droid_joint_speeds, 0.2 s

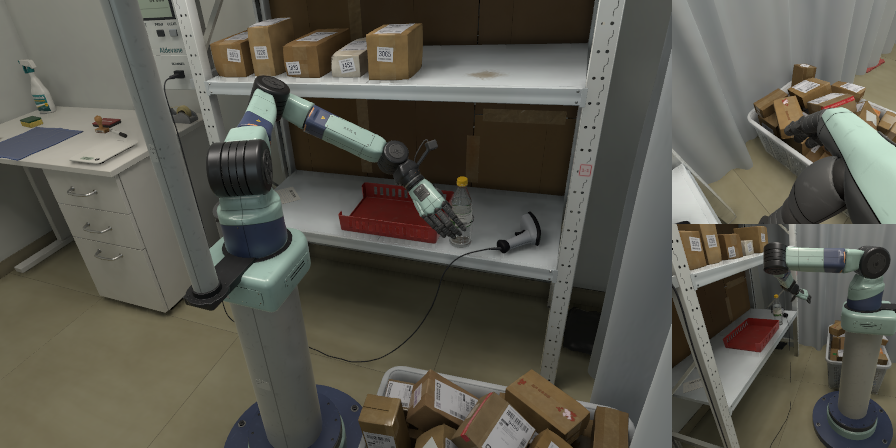R joints -21 85 -63 102 33 28 130, 407 -375 687, 33 -55 -77, -88 -48 -3, 96, tips 15 -12 123, 21 106 124, 4 106 125, -13 107 122, -28 104 102. Camera -749 -616 1396, 76 40 -52, 41 -91 -10

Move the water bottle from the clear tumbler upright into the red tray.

[-0.19, 0.16, 0.12, 0.09, 0.07, -0.75, -0.07, 0.00, 0.000, 0.000, 0.000, 0.000, 0.000, 0.000, 0.000, 0.000, 0.000, 0.000, 0.000, 0.000, 0.000, 0.000, 0.000]
